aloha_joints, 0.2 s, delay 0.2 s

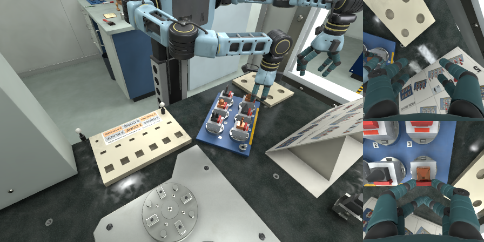R joints 81 -1 -87 61 -100 88 121, 514 49 90, 0 0 -100, -51 86 0, 25, tips 18 -20 130, 19 22 131, -19 5 126, -19 -6 126. L joints 92 27 -83 60 -93 98 81, 600 202 200, 0 0 -100, 66 75 0, 60, tips 19 38 131, 19 -38 131, -19 -38 131, -19 38 131. Torso joints 731. Base. Camera 819 -531 548, -59 39 -71, 57 82 -2
[1.608, 0.478, -1.449, 1.044, -1.619, 1.705, 1.416, 0.54, 0.019, 0.038, 0.131, 0.019, -0.038, 0.131, -0.019, -0.038, 0.131, -0.019, 0.038, 0.131, 1.406, -0.012, -1.517, 1.062, -1.748, 1.538, 2.114, 0.23, 0.018, -0.020, 0.130, 0.019, 0.022, 0.131, -0.019, 0.005, 0.126, -0.019, -0.006, 0.126, 0.731, 0.000, 0.000, 0.000]

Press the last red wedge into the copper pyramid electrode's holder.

[1.608, 0.473, -1.449, 1.034, -1.620, 1.705, 1.412, 0.53, 0.019, 0.038, 0.131, 0.019, -0.038, 0.131, -0.019, -0.039, 0.131, -0.019, 0.038, 0.131, 1.384, -0.018, -1.530, 1.042, -1.760, 1.514, 2.102, 0.09, 0.018, 0.001, 0.122, 0.019, -0.013, 0.113, -0.019, -0.011, 0.116, -0.019, 0.010, 0.117, 0.731, 0.000, 0.000, 0.000]
